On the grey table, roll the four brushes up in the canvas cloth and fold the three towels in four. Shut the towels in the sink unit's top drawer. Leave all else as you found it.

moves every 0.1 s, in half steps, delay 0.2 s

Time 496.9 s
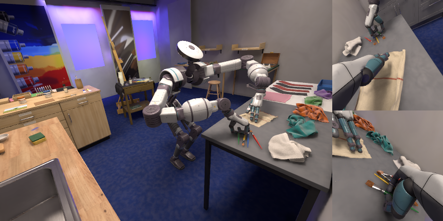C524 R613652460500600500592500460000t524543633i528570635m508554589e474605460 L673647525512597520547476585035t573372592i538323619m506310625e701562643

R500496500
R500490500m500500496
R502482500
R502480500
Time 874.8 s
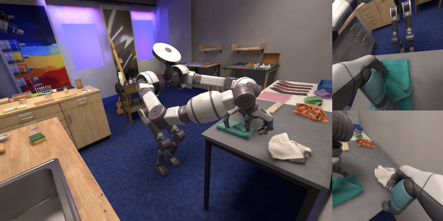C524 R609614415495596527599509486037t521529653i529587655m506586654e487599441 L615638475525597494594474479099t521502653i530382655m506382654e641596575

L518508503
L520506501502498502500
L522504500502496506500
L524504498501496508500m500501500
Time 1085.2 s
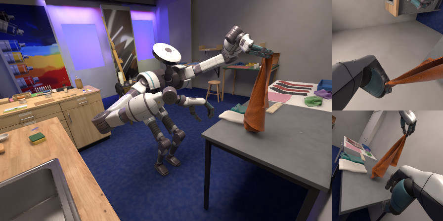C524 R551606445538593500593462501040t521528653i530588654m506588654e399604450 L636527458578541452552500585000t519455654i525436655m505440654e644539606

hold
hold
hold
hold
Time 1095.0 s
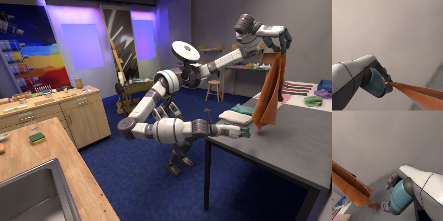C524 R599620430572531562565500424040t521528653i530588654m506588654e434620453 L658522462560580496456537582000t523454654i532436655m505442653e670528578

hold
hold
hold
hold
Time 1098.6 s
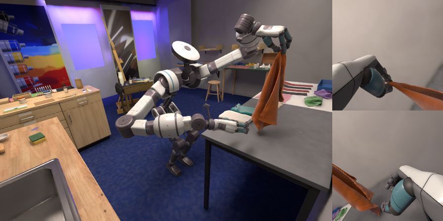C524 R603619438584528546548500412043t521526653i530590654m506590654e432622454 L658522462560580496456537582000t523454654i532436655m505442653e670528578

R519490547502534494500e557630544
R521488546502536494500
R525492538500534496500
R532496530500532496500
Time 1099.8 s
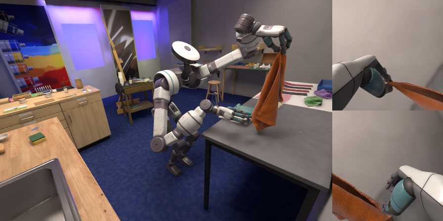C524 R620614456597521489488500401043t521526653i530590654m506590654e480675478 L658522462560580496456537582000t523454654i532436655m505442653e670528578

R538510495
R534508494
R522506498
hold
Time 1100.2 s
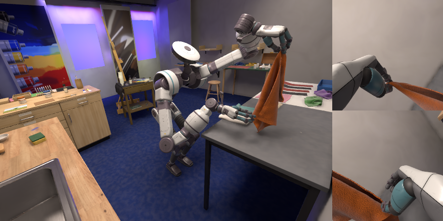C524 R628616457596520480480500402043t521526653i530590654m506590654e494679482 L658522461560580496456537582000t523454654i532436655m505442653e670528577

hold
hold
hold
hold
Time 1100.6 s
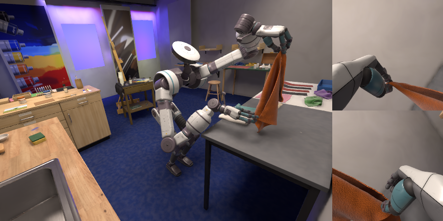C524 R630616457596520480480500402043t521526653i530590654m506590654e495679482 L658522462560580496456537582000t523454654i532436655m505442653e670528578

R488498499500496500500 L504496496508500495500
R472494498500492500500 L508490495519500489500
R464494495500490500500e447484478 L507488490525500488500
R462492495500490500500 L505486490525500488500
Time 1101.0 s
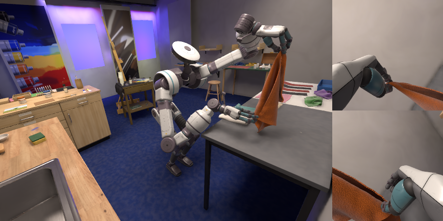C524 R629616457596520482482500402043t521526653i530590654m506590654e492678481 L659522461562579499457535583000t523454654i532436655m505442653e668526576

R466492496500490500500 L509490493525500488500
R468492496500490500500 L511490493523500488500e475472484
R476496492500492500500 L513490493523498488500
R485498491500492500500 L509490493523500488500
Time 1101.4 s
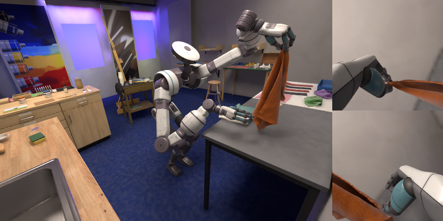C524 R621614456597520489489500401043t521526653i530590654m506590654e481675477 L661519460568572513460523589000t523454654i532436655m505442653e663521572

R491500487500494500500 L509498493521502487500
R493500487500494502500 L508502495519504485500
R493500487500494500500 L510506497517504483500
R491498487500494500500 L510506497515504483500
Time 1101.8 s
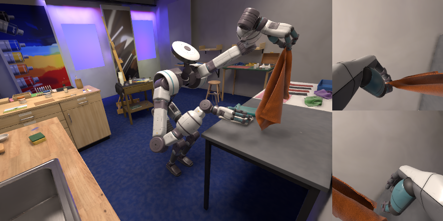C524 R618614454598520494494500400043t521526653i530590654m506590654e474672475 L663518459575563523462512591000t523454654i532436655m505442653e659518569

R491500487500494500500 L508508495515504485500
R491500487500494500500 L508508495517506485500
R491500487500494500500 L508508495517506485500e494492500
R491500487500494500500 L508508497515504485500e492490499
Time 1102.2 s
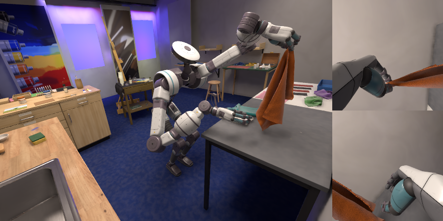C524 R617614452598521498498500400043t521526653i530590654m506590654e471670473 L665518459581552527465507593000t523453653i532436655m505442653e659518568

L504504498509502491500
hold
hold
L502500500500500500500
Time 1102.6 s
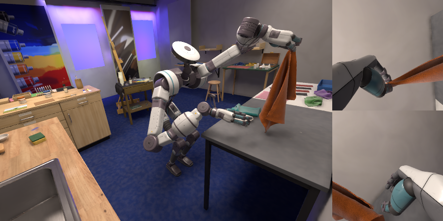C524 R615614450598521501501500400043t521526653i530590654m506590654e466667472 L667519458587541529468500595000t523453653i532436655m505442653e658516568

R500500500
hold
hold
hold
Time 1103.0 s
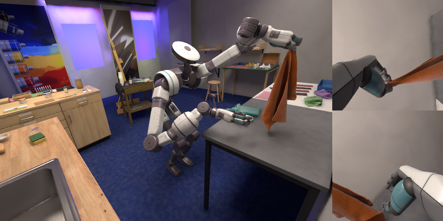C524 R615614450598521501501500400043t521526653i530590654m506590654e466667472 L667519458587541529468500595000t523453653i532436655m505442653e658516568

hold
hold
hold
hold
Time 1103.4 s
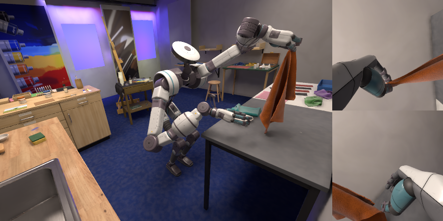C524 R615614450598521501501500400043t521526653i530590654m506590654e466667472 L667519458587541529468500595000t523453653i532436655m505442653e658516568

hold
hold
hold
hold
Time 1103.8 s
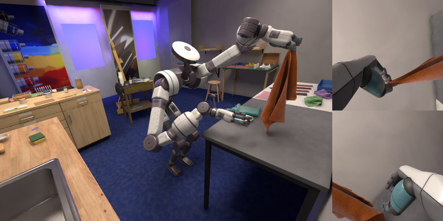C524 R615614450598521501501500400043t521526653i530590654m506590654e466667472 L667519458587541529468500595000t523453653i532436655m505442653e658516568

hold
hold
hold
L500516500500502500500
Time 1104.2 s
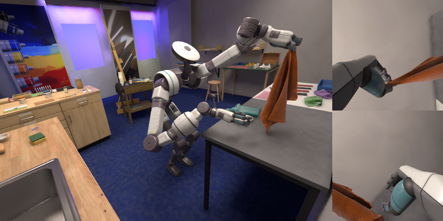C524 R615614450598521501501500400043t521526653i530590654m506590654e466667472 L667519458587541529468500595000t523453653i532436655m505442653e658516568

L500536502500506500500
L500546502500506500500
L502546502500506500500
L500546502502506500500e517516511
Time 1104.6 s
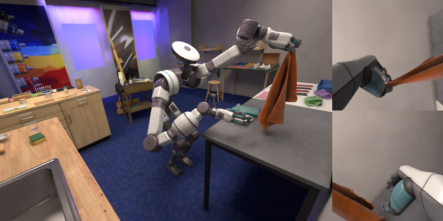C524 R615614450598521501501500400043t521526653i530590654m506590654e466667472 L667524458587541527471500596000t523453653i532436655m505442653e660519569

L498542500502506500500
L491526489500506500500
L486512477500506502500
L482504469500506502500
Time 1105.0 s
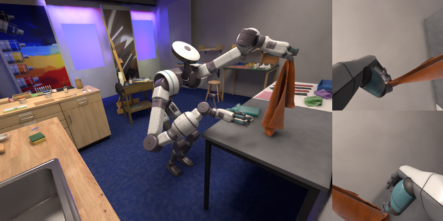C524 R615614450598521501501500400043t521526653i530590654m506590654e466667472 L667532458588540524474500597000t523453653i532436655m505442653e663522570

L480504468500508500500
L480504468500508500500
L482502471500506500500
L482504471500506500500e489498485
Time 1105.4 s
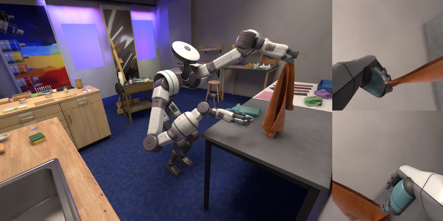C524 R615614450598521501501500400043t521526653i530590654m506590654e466667472 L664534452589541520479500598000t523453653i532436655m505442653e662523567

L482506471500508500500
L482504471500508500500
L482502471498506500500
L482504471498506500500
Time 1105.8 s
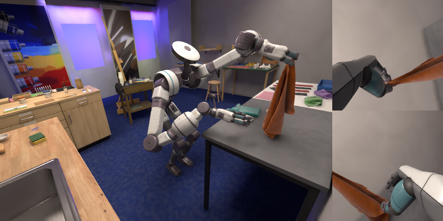C524 R615614450598521501501500400043t521526653i530590654m506590654e466667472 L660535445590541515484499599000t523453653i532436655m505443653e659524562

L482504471500506500500
L489502481
hold
L500500502500502500500
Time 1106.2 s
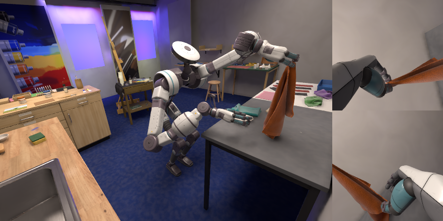C524 R615614450598521501501500400043t521526653i530590654m506590654e466667472 L656536439591541511488500599000t523453653i532436655m505443653e657525557

hold
hold
hold
hold
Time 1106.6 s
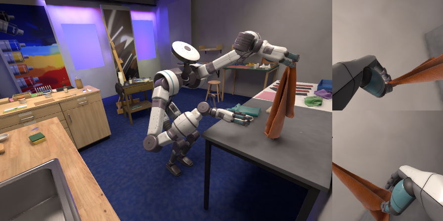C524 R615614450598521501501500400043t521526653i530590654m506590654e466667472 L656536439591541511489500599000t523453653i532436655m505443653e657525558

hold
hold
hold
hold
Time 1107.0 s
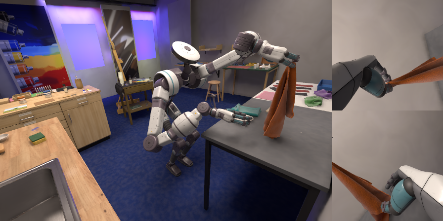C524 R615614450598521501501500400043t521526653i530590654m506590654e466667472 L656536439591541510489500599000t523453653i532436655m505443653e657525558

hold
hold
hold
hold
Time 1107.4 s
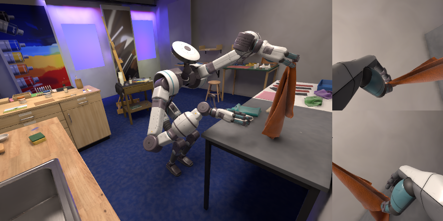C524 R615614450598521501501500400043t521526653i530590654m506590654e466667472 L656536439591541510489500599000t523453653i532436655m505443653e657525558

hold
hold
R497516488500500504500e486490495
R494530477500500506500e472486494
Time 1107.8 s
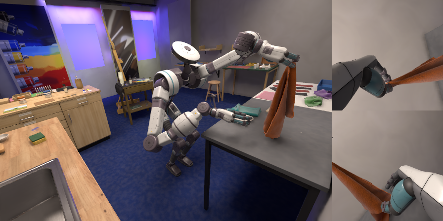C524 R615614450598521501501500400043t521526653i530590654m506590654e466667472 L656536439591541510489500599000t523453653i532436655m505443653e657525558

R490538471499500508500
R490540473499500508500
R492540473499500508500
R492538473502500506500
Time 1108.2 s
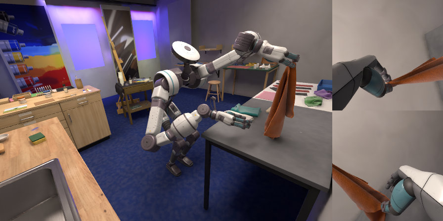C524 R614620445597525501501500400043t521526653i530590654m506590654e460665471 L656536438591541510489500599000t523453653i532436655m505443653e657525558

R492536471502500506500e476486496
R492536473500500506500e476486494
R493522483e486490497
R496510494500500502500
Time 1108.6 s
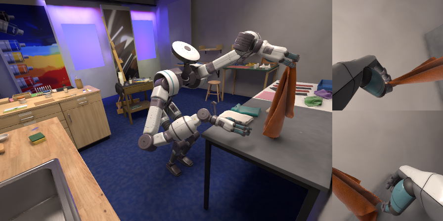C524 R612628440596529501501500400043t521526653i530590654m506590654e456663471 L656536439591541510489500599000t523453653i532436655m505443653e657525558

hold
hold
hold
hold
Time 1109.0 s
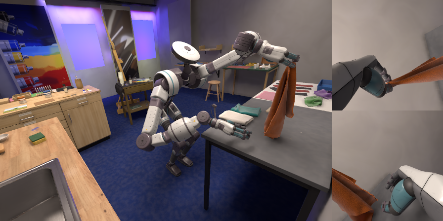C524 R611630438595530501501500400043t521526653i530590654m506590654e454662471 L656536439591541510489500599000t523453653i532436655m505443653e657525558

hold
hold
hold
R522496496500504500500t500504500i500498500m500497500
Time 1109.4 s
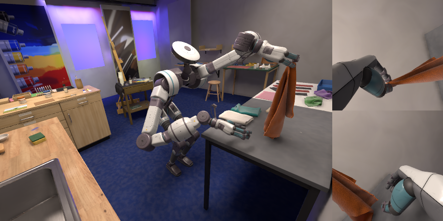C524 R611630438595530501501500400043t521526653i530590654m506590654e454662471 L656536439591541510489500599000t523453653i532436655m505443653e657525558

R545494491500508500500t500506500i500496500m500495500
R557494490500508500500i500496500
R555494488500508500500i500496500m500497500e577518496
R553492488500508500500t500503499i500499500m500499500e575514495
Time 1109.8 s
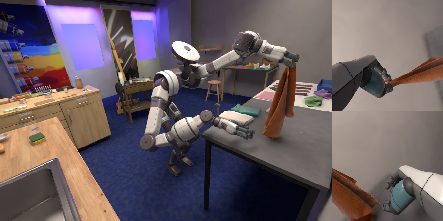C524 R617630437595530498498500400036t521530653i530587654m506586654e461665471 L656536439591541510489500599000t523453653i532436655m505443653e657525558

R551494488500508500500t501509498i500495499m500497499e572512499
R545498491500506500500t500499500i500501500m500501500e558510502
R536506497t500502500i500498500m500499500
R530510498t499496501i500500501m500500501
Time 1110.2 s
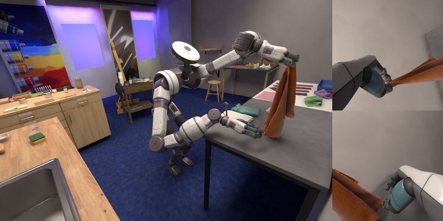C524 R629628434595531493493500400026t522537652i530583654m506583654e479668470 L656536439591541510489500599000t523453653i532436655m505443653e657525558

R532512498
R542520499 L506504496500500500500
R512510497500500502500 B500500500
Rt500499500
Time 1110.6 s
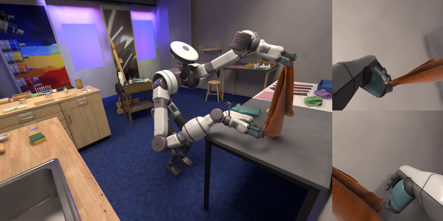C524 R631628433595530492492499400030t521533653i530583655m506584655e482669471 L652534438591540510489500599000t523453653i532436655m505443653e657525557

hold
hold
hold
R508508497
